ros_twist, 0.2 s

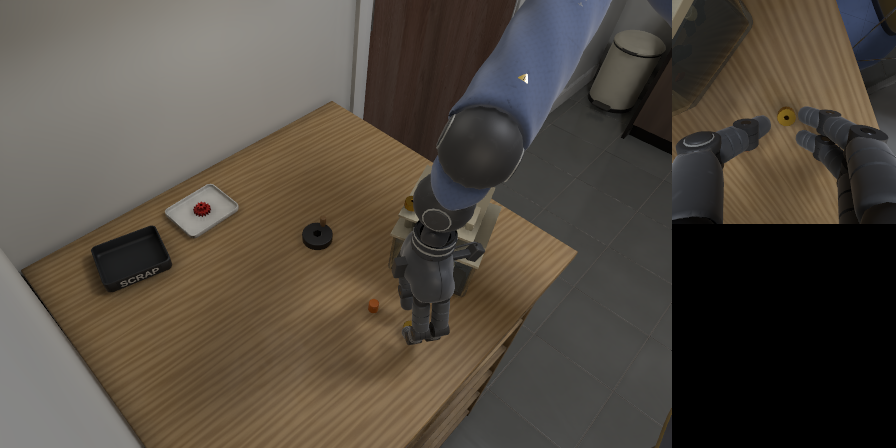R 550 -2 53, 0 0 -100, -78 62 0, 30, tips 0 -27 177, 15 26 179, -15 26 178. Base. Camera 386 428 754, 41 -53 -74, -77 -63 3

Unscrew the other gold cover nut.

twist: {linear: {x: 0.012, y: -0.016, z: 0.194}, angular: {x: 0.01, y: 0.00, z: -1.40}}
gripper: {position: 0.030}
thumb: {thumb_x: 0.000, thumb_y: 0.000, thumb_z: 0.000}
index: {index_x: 0.000, index_y: 0.000, index_z: 0.000}
middle: {middle_x: 0.000, middle_y: 0.000, middle_z: 0.000}
cmd_vel: {linear: {x: 0.000, y: 0.000}, angular: {z: 0.00}}
